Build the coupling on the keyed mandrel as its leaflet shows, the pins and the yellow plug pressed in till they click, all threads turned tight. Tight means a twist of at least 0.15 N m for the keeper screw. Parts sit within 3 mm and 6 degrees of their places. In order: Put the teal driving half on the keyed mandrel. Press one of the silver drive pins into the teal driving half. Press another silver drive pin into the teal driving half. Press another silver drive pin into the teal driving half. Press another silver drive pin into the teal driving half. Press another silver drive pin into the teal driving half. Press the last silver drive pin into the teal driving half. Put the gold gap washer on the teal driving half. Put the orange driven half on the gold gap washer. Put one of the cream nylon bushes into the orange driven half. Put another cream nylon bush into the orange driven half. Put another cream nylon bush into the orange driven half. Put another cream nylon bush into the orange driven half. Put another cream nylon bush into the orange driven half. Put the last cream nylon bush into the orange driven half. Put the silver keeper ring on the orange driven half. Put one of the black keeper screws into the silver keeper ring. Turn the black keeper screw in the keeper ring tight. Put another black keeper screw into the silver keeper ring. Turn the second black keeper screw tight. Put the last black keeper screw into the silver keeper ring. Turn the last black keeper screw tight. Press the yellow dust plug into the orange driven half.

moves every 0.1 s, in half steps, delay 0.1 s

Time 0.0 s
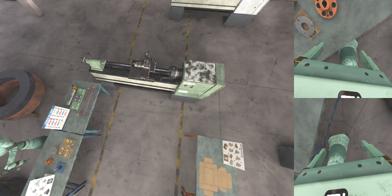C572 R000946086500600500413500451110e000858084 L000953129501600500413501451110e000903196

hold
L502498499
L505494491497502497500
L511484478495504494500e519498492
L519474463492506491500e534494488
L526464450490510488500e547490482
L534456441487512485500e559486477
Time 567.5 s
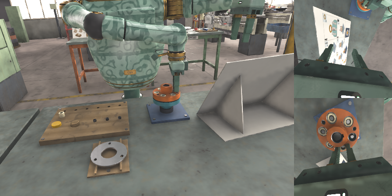C525 R529582437500600500501500600020e458514432 L581532423491600498487501599060e611497489

hold
R500498500500500500510
R500498500500500500507
hold
hold
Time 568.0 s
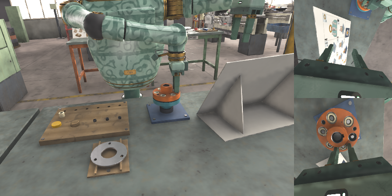C525 R529582437500600500501500600027e458514432 L581532423491600498487501599060e611497489

hold
R499488503
R499468503
R498456501
R497454499
R482466499500508500500
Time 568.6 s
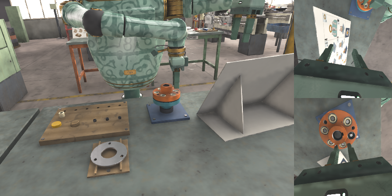C525 R529575437501600500501500600027e457509431 L581532423491600498487501599060e611497489

R461482498500516500507
R436494496500528500500
R412500494501538502500
R396502494501544502500e406514464
R392504494501546502500
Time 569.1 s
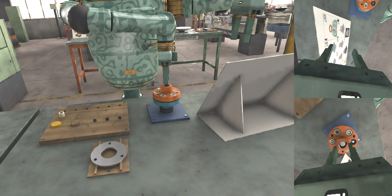C525 R513572436501600499525500597034e440509423 L581532423491600498487501599060e611497489

R393510495503546501500
R393516495503546501500
R393520495501546502500
R392522494501546502500
R393524495501544502500
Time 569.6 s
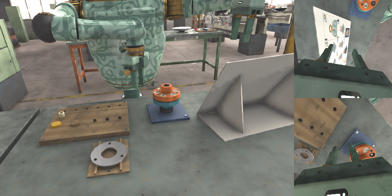C525 R487575434501600500559500580034e417513419 L581532423491600498487501599060e611497489

R393524495501544502500
R395524495501546502500
R394524493501546502500
R393524495501546502500
R393524495501544502500
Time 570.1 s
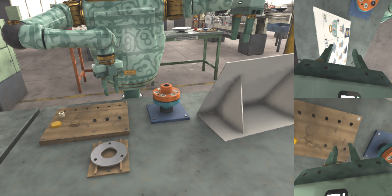C525 R456582433501600500589499545034e381518428 L581532423491600498487501599060e611497489

R395524495501544502500
R395524495501544502500
R395522495501546502500
R395522495501546502500
R396524494499544503500
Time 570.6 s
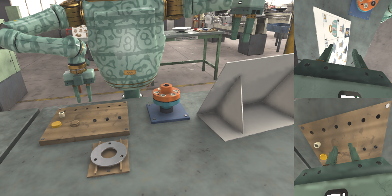C525 R430588431501600501600499509034e360519443 L581532423491600498487501599060e611497489

R403524494499540503500
R421520495501534502500
R444516499500524500500
R470510499500514500500
R488504498
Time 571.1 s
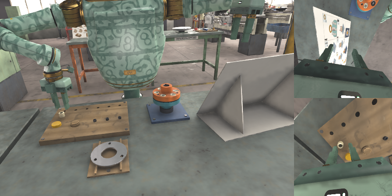C525 R407594430500600501597500475034e347516462 L581532423491600498487501599060e611497489

hold
hold
hold
hold
R501512502498500501500
R501524502
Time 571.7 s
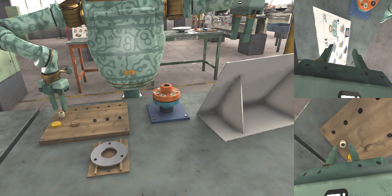C525 R406594430500600500596500473034e346516463 L581532423491600498487501599060e611497489

R499524503
R500518500499498498500
R500510500
hold
hold
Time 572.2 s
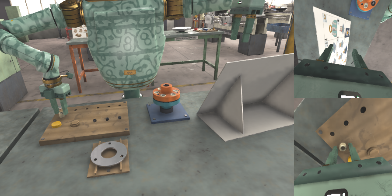C525 R406599430500600500596500473034e347518462 L581532423491600498487501599060e611497489

R501498502500500500466
hold
R500500500
hold
R500498500
R503488501
R512476502
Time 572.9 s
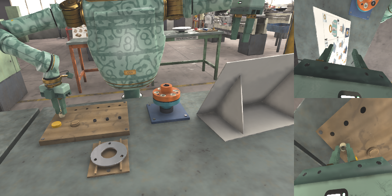C525 R406599430500600500596500473021e347518462 L581532423491600498487501599060e611497489

R533466506
R558462509
R582464510
R600470512
R607472513e574518415
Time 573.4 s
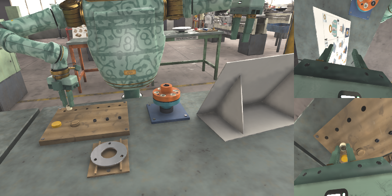C525 R418591432500600500596500473021e351519455 L581532423491600498487501599060e611497489

R607472515e582514415
R605472516
R605472516
R605472514
R605472514
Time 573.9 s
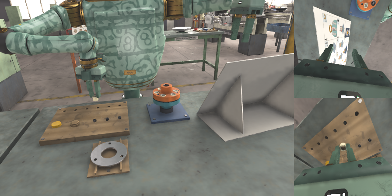C525 R446583435500600500596500473021e375524433 L581532423491600498487501599060e611497489

R605472516
R605472516
R607472515
R605472514
R605474514
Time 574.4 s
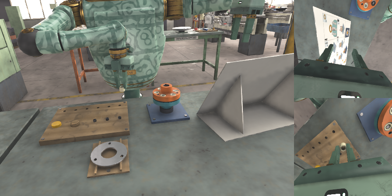C525 R478575440499600500596501474021e412523421 L581532423491600498487501599060e611497489

R605474514
R605474516
R605478514
R605486514
R600492514
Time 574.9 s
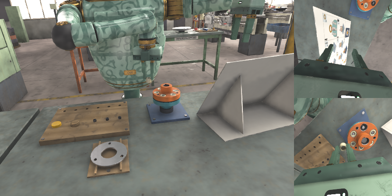C525 R504570443499600500596501473021e435520423 L581532423491600498487501599060e611497489

R582498510
R558500505
R529504501
R508510499
R501524497
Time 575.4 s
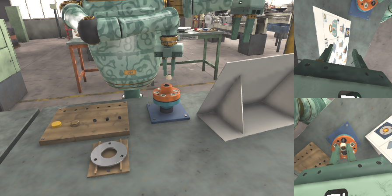C525 R523569446500600500596500474021e453518430 L581532423491600498487501599060e611497489

R499534498
R498534501
R498528501
R498516501
hold
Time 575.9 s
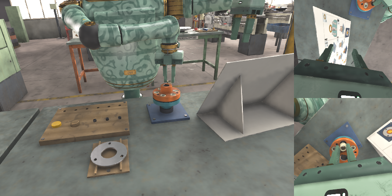C525 R523577446500600500596500474021e452522430 L581532423491600498487501599060e611497489

hold
hold
R500502500
R500506500
R501508502e500514504
R501510502
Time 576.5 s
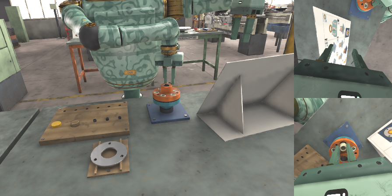C525 R523578445500600500596500474021e452523431 L581532423491600498487501599060e611497489

R501510502
R500512500
R500512500
R500512500
R500510500
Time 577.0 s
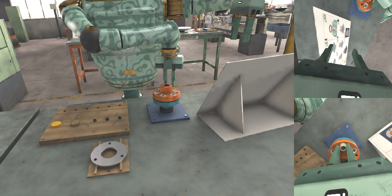C525 R523581446500600500596500474021e453526432 L581532423491600498487501599060e611497489

R500506500
hold
hold
R500500500500500500510
R500500500500500500506
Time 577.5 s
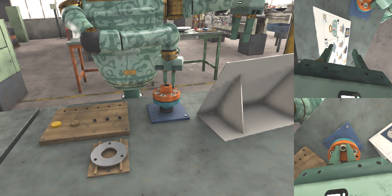C525 R523582446500600500596500474021e452527432 L581532423491600498487501599060e611497489

hold
hold
hold
R500484500
R500466500
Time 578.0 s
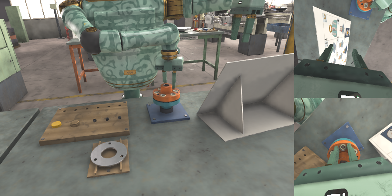C525 R523582446500600500596500474027e452527432 L581532423491600498487501599060e611497489

R498456501
R497456499499502498500
R488470487499506498500
R474486472500512500540
R457496452501518497540
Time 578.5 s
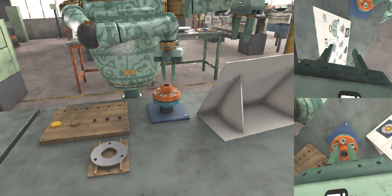C525 R520573443501600499595499469038e449521429 L581532423491600498487501599060e611497489

R442500435502526495540
R432500428502528495540
R431500424503530497532
R431502424503530497500
R434506425503530497500
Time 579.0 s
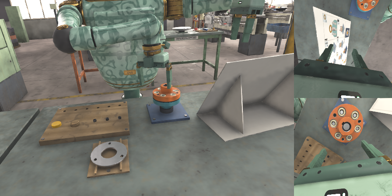C525 R505573425505600501585496448110e433523423 L581532423491600498487501599060e611497489

R432512426503530497500
R432516426503530497500
R433520423503530497500
R434524425503528497500
R434524425503528497500e452520510
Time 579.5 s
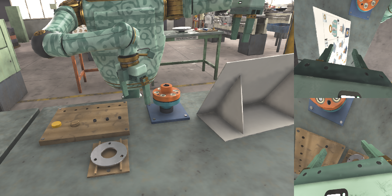C525 R487577405509600502567495426110e414526422 L581532423491600498487501599060e611497489

R432522426503530497500
R432522426503530497500
R434524427503528497500
R434524427503528497500
R434522427503530497500
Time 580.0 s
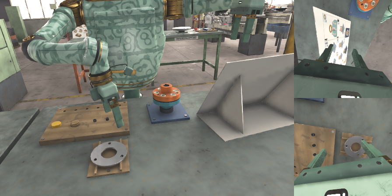C525 R469583385513599503545497411110e403530424 L581532423491600498487501599060e611497489

R435522429503528497500
R438522432505526496500
R452520446504522499500
R471516464502514499500
R486508482500506500500
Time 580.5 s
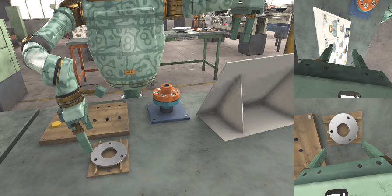C525 R453589367517598504523500403110e402530425 L581532423491600498487501599060e611497489

R496502495
hold
hold
hold
R500508500e495504498 L500508500e500516496
R500524500e491512493 L500522500e501538493
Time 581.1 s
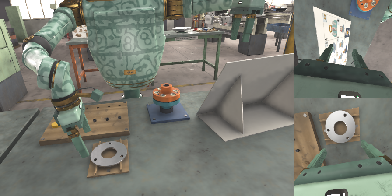C525 R452590366517598504521500402110e403530424 L581532423491600498487501599060e611498489

R500534500e487518490 L500534500e501550493
R500528500e487514490 L500530500e502546495
R498514501e488504492 L499516503e500530496
R501500502e494494496
hold
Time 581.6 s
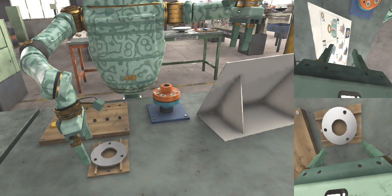C525 R452597366517598504521500402110e401533422 L581539423491600498487501599060e612508488

hold
hold
L496500500500500500540
L481504495500500500540
R500498500 L460510486500500500529
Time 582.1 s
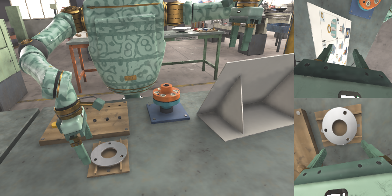C525 R452597366517598504521500402110e401532422 L581539423491600498487501599081e611508488

L435520477501498502500
R499500498 L415526470
R498502501 L406530464499498503500
L403534463499498503500
L403536463499498503500
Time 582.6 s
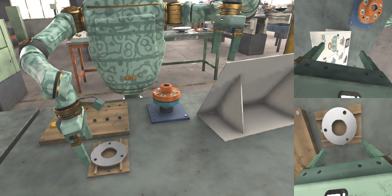C525 R452597366517598504521500402110e401532422 L563545416490599498486501599110e607509475

R500498500 L405538461499498503500
L406540460500498504500
L408542459498498505500
L410546458497496503500
L412548458
